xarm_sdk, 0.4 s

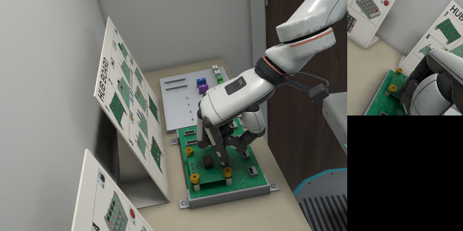R 515 268 59, 15 3 -99, 98 12 15, 0, tips 30 63 114, 25 65 176, 8 62 106, -14 57 94, -31 55 84. Camera 528 810 561, 11 -82 -57, -99 -2 -17
arm.set_servo_cartesian([515.0, 268.3, 58.5, 171.5, -0.5, 96.8])
arm.set_gripper_position(0)
arm.move_thumb(29.5, 62.6, 113.8)
arm.move_index(24.9, 65.4, 175.9)
arm.move_middle(8.4, 61.6, 105.7)
arm.move_ring(-14.1, 57.3, 93.9)
arm.move_little(-31.0, 54.8, 84.4)

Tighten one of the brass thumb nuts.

arm.set_servo_cartesian([514.9, 268.1, 70.1, 171.5, -0.3, 96.8])
arm.move_thumb(29.6, 63.1, 113.8)
arm.move_index(24.3, 67.2, 176.4)
arm.move_middle(8.3, 61.6, 105.6)
arm.move_ring(-14.3, 57.1, 94.3)
